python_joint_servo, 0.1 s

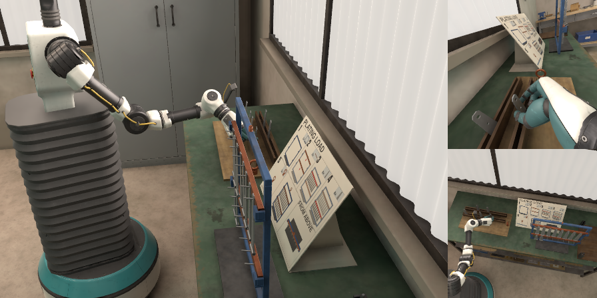R joints 36 0 59 -55 -68 135, 651 -371 856, 72 -24 -65, -30 -95 2, 10, tips 15 28 124, 15 63 126, 6 44 72, -10 40 63, -21 39 57. Torso joints 315. Base. Camera -29 -1771 1681, 32 81 -49, 92 -38 -3
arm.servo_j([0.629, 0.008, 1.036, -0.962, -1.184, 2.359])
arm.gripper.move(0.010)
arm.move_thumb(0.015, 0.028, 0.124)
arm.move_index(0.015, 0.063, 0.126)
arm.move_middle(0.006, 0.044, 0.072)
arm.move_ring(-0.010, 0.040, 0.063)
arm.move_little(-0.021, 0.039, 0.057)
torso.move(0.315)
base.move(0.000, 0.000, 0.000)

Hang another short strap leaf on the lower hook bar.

arm.servo_j([0.626, 0.007, 1.045, -0.961, -1.188, 2.354])
arm.gripper.move(0.000)
arm.move_thumb(0.016, 0.034, 0.123)
arm.move_index(0.016, 0.057, 0.124)
arm.move_middle(0.006, 0.044, 0.069)
arm.move_ring(-0.010, 0.040, 0.061)
arm.move_little(-0.021, 0.040, 0.056)
